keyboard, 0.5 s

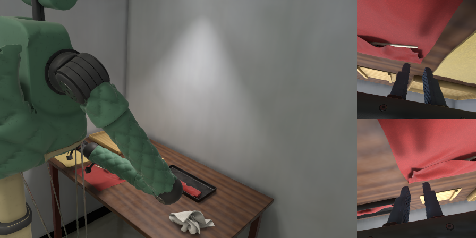R -274 882 1459, 42 77 48, -75 0 66, 22. L -434 884 1602, 43 76 48, -75 0 66, 23. Base. Camera 957, 3 35 94, 100 -9 0

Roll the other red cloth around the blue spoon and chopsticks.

R> a26 r2 s27 k11 j10 z3 L> a28 r2 s25 k11 e1 j10 z5
